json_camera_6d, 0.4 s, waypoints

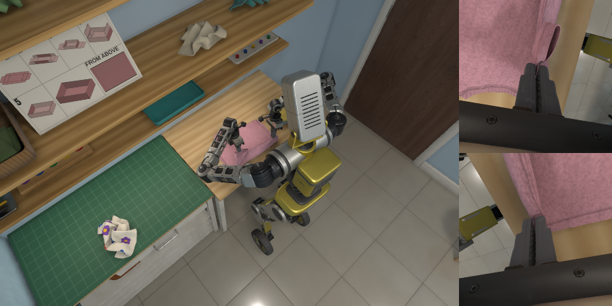R 264 -107 1755, 2 74 67, -42 -60 68, 4. L 53 -21 1669, 24 63 74, 52 56 -65, 3. Base. Camera 2303, -3 -50 -86
{"right": {"position": [0.264, -0.107, 1.755], "rotation": [-0.910, 0.292, -0.295, -0.415, -0.600, 0.684], "gripper": 0.004}, "left": {"position": [0.053, -0.021, 1.669], "rotation": [0.819, -0.540, 0.194, 0.520, 0.558, -0.646], "gripper": 0.003}, "base": [0.000, 0.000, 0.000]}

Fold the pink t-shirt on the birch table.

{"right": {"position": [0.254, -0.115, 1.771], "rotation": [-0.968, 0.202, -0.152, -0.243, -0.580, 0.778], "gripper": 0.005}, "left": {"position": [0.033, -0.042, 1.694], "rotation": [0.817, -0.544, 0.192, 0.499, 0.499, -0.709], "gripper": 0.006}, "base": [0.000, 0.000, 0.000]}
